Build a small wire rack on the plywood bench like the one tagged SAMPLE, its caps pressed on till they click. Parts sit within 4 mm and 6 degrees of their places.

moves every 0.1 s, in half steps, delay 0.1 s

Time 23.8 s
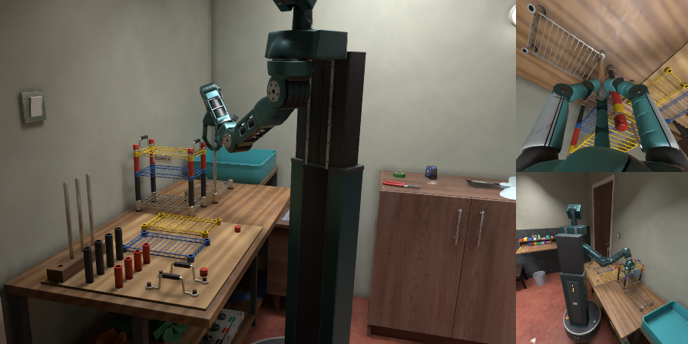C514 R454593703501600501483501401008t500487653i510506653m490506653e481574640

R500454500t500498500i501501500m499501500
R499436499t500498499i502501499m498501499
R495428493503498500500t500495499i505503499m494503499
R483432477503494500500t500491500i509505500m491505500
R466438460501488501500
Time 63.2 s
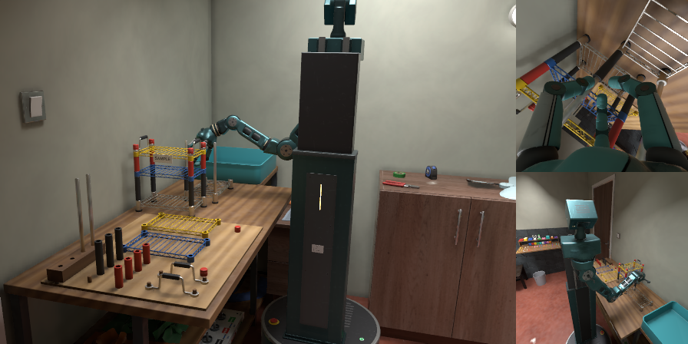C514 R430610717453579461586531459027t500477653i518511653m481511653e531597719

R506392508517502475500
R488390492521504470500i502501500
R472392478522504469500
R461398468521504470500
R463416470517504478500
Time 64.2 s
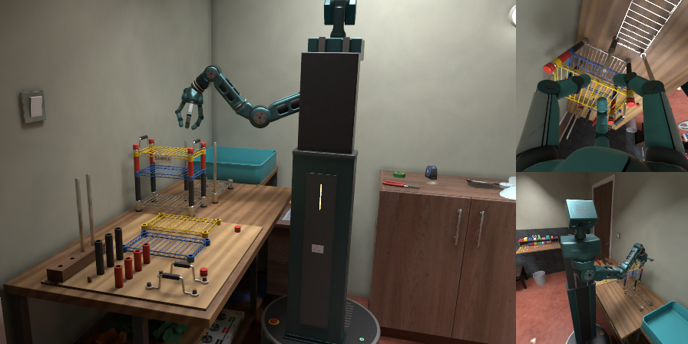C514 R424572712481597484591511459041t500471653i525514653m475514652e501562712

R500500500
B497500501
B489500503
B478500506
B468500509
B459500511
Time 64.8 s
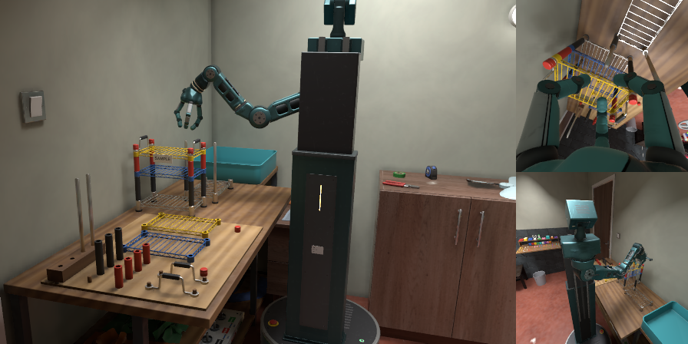C514 R423572708481597483591511460041t500471653i525514653m475514652e499562707

B451500513
B443499516
B438499519
B433499519
B430499519
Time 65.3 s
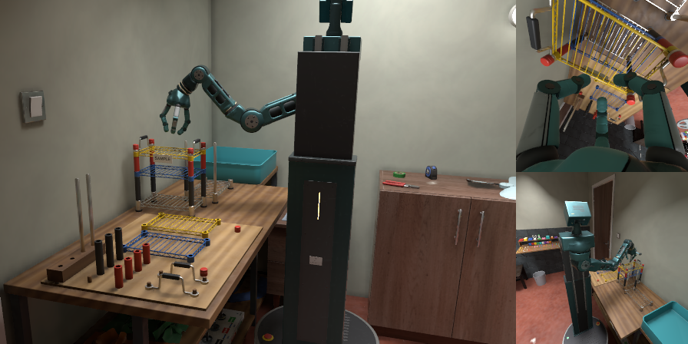C514 R415572673482597483593511465041t500471653i525514653m475514652e491562678

R501500496 B428499521
B430499522
B431499521
B435499520
B439499518
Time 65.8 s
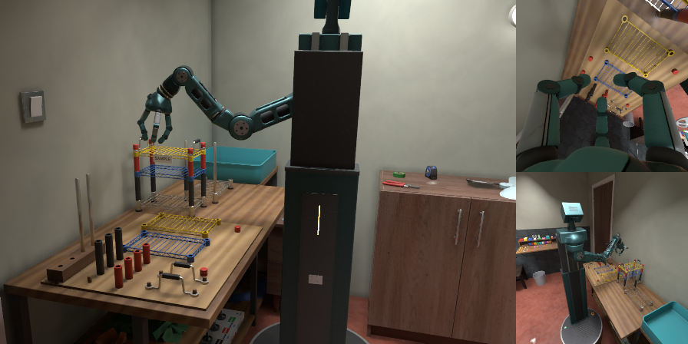C514 R406572625483597482595511472041t500471653i525514653m475514652e482562637

R500498503 B446499516
B453499514
B462499511
R502500507 B471500508
B482500504
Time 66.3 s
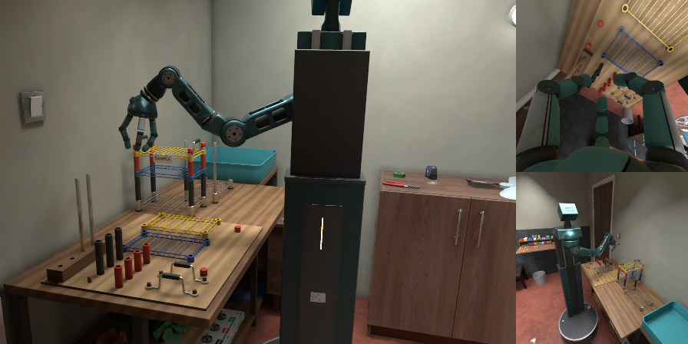C514 R402572589484597481597511478041t500471653i525514653m475514652e478562605

B491500502
B493500500
B484500497
B470500494
B457500490
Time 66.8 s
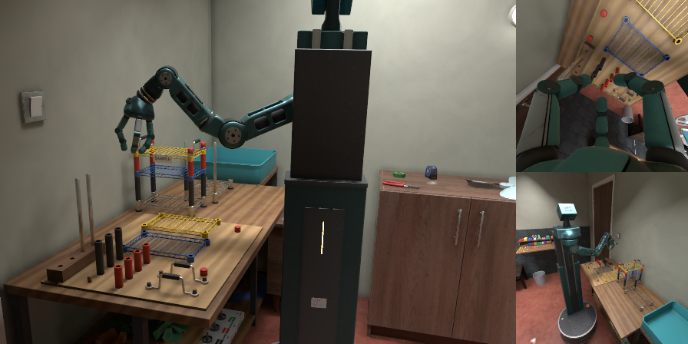C514 R402572584484597480597511478041t500471653i525514653m475514652e477562598

B448500487
B440501485
B436501483
B434501484
B435501486
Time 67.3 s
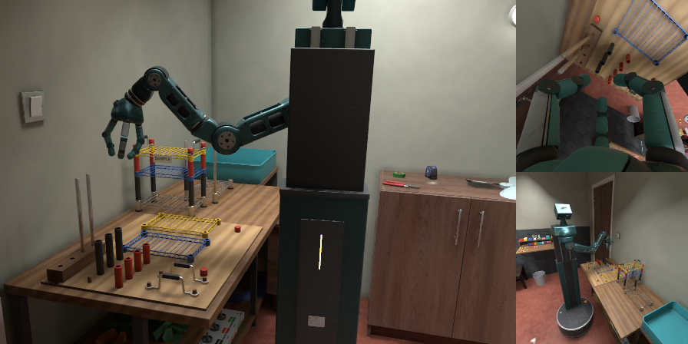C514 R398572562484597481596511474041t500471653i525514653m475514652e474562574

B439501486
B446501488
B456500491
B468500494
B481500495
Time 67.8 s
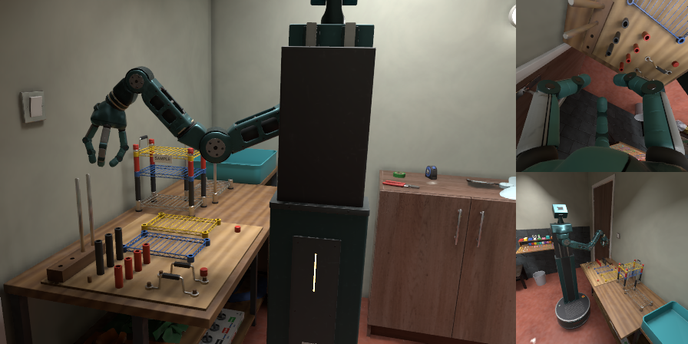C514 R392572538483597483595511469041t500471653i525514653m475514652e469562548

B492500497
hold
hold
hold
hold
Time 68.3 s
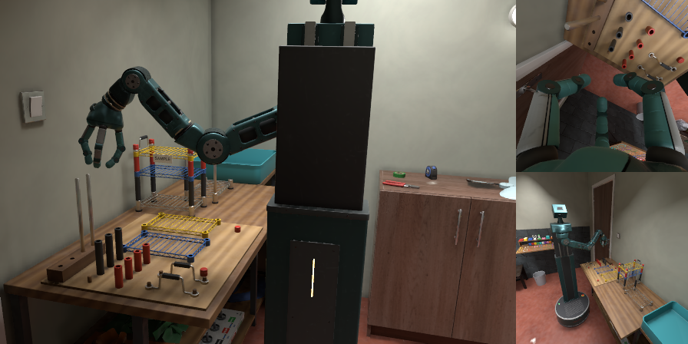C514 R392572536483597482594511468041t500471653i525514653m475514652e468562544

R497526495504500496500 B500500500
R497556495508500491500
R495588493511502488500
R494604492513502488500
R494612489513502488500
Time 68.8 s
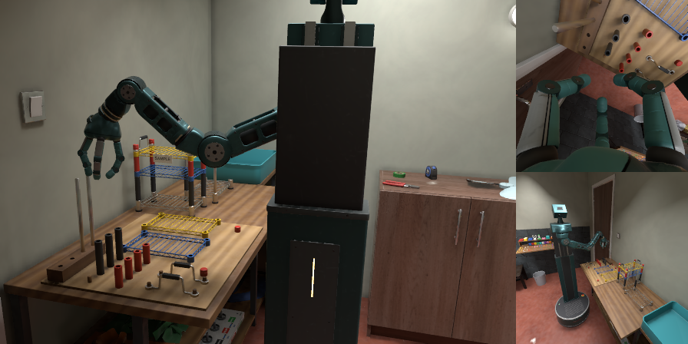C514 R391583535488598487595508468041t500471653i525514653m475514652e469564542

R494614486512502489500
R494612489511502491500
R495606490511502491500
R495584493508502494500
R497558495505502497500
